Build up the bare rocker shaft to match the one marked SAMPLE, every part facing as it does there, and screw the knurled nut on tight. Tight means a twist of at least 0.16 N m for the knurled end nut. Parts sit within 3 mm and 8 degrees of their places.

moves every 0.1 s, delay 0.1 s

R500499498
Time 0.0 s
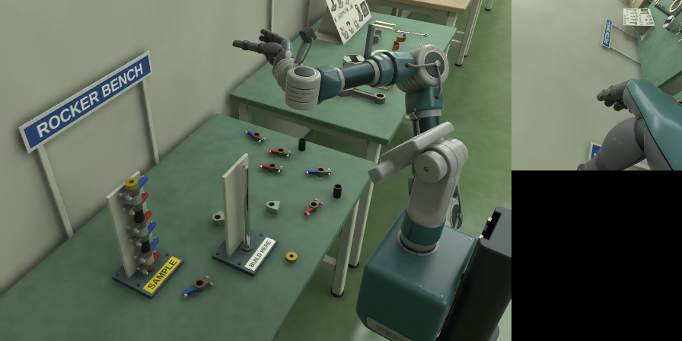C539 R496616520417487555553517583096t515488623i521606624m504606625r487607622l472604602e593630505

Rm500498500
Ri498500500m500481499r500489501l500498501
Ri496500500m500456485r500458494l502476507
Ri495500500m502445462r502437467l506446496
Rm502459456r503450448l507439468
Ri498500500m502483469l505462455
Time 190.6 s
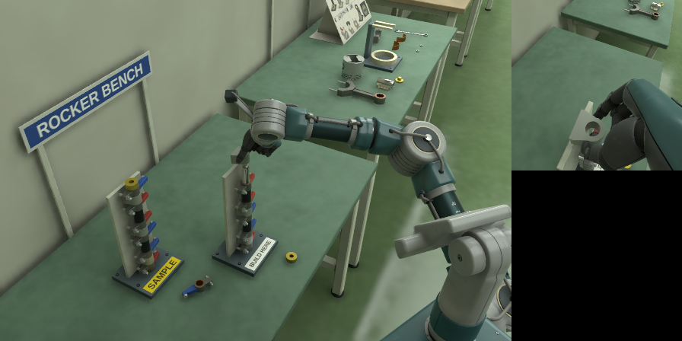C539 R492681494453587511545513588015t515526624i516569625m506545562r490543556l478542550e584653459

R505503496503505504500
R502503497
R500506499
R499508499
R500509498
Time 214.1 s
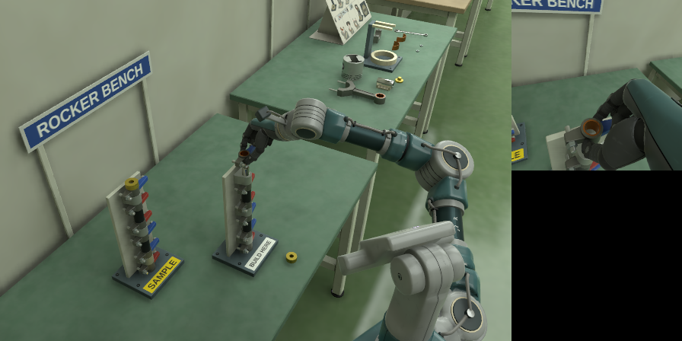C539 R493682494453588493467490594013t515528624i515567625m507545563r490542556l478542551e602667460

hold
hold
hold
R501501499500502501500
R502503499499503501500
R502508499
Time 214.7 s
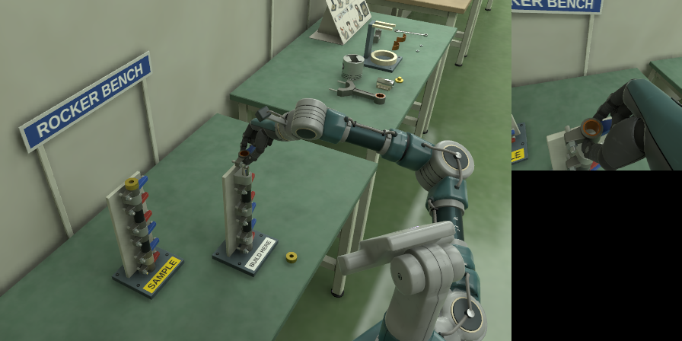C539 R493682494452588494469490594013t515528624i515567625m507545563r490542556l478542551e603667460

R501511498
R500513498500499500500
R499511498500497500500
R499511499500496500500
R499511499500495500500
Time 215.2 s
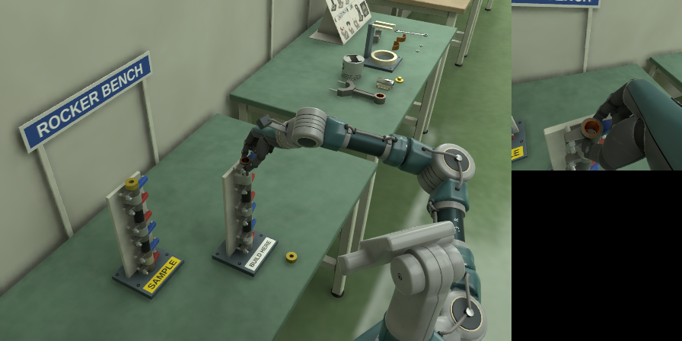C539 R494688494452588492467491594013t515528624i515567625m507545563r490542556l478542551e604670461

R499510499500496500500
R499507499
R499504498500499500500
Rt503518495i502484496r500501500
hold
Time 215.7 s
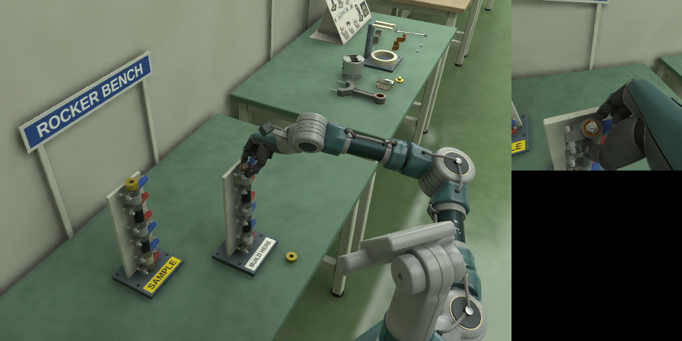C539 R493692494453588490463491592013t515527624i515567625m507545563r490542556l478542551e605673462

hold
Rt502514497i502488497
Rt501505499i501496499
Rt500499500i500501500
Rt500499500i500501500
Rt500498500i500502500
Rt500498500i500502500
Rt500497500i500503500
Ri500503500
Ri500504500
hold
R500498499i500504500
R501491500
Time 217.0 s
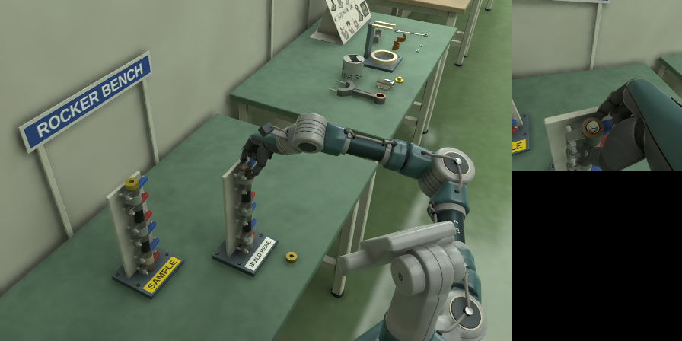C539 R493692494453588489463491592020t515522624i515570625m507545563r490543556l478542551e605673462

R503481500e502491497
R506471501m500500501r500499500
R508465501t500496500i500502500m500499505r500499502l500499501
R506465501i500502500m500498507r500497504l500498505
R503469500m500498508r500498506l500499504
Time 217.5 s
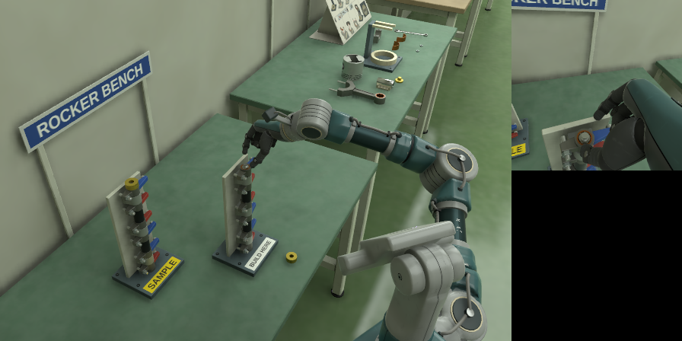C539 R496680495453587489463491592024t515521625i515574625m507544566r490542557l478541551e605667460

R501480499m499500506r500499503l501499506
R500492498m499501504r500500502
Rr500500502l501499504
Rl500500502
Rm500500501r500500502
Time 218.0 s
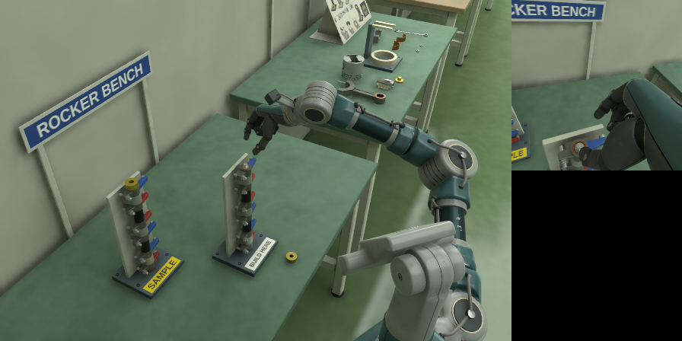C539 R497673495453588489463491592026t514519624i515576625m506544574r490540564l479539559e603665460

Rr500500502
Rr500500502
hold
hold
R500500499
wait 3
Rt501499500i500501501m500500501
Rt500493501i501508501m500501509
Rt500482501i504519501m499513533
Rt500476500i505521500m498541548
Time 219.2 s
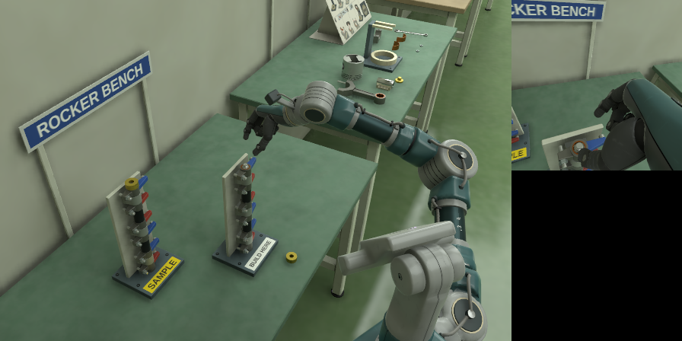C539 R497673496453588489463491592039t515511626i516585627m506545587r490540566l479539560e604666460

Rt501477498i506521498m500554539
Ri506512498m502547517
Rm502526501
Rm501512499
Ri500501500
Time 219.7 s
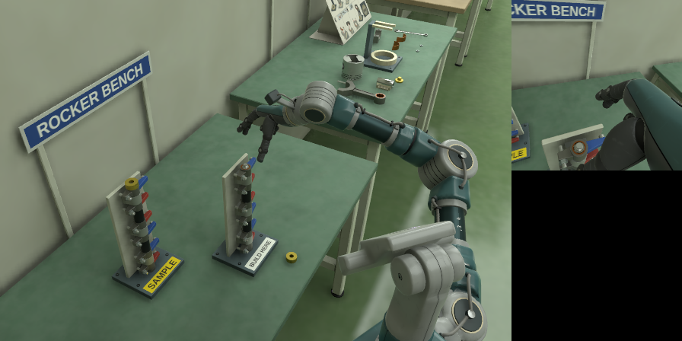C539 R497673496453588489463491592096t516489623i524604625m506605625r490540566l479539560e604666460

Rm500502500
hold
B502498500
B509492500
B520484500
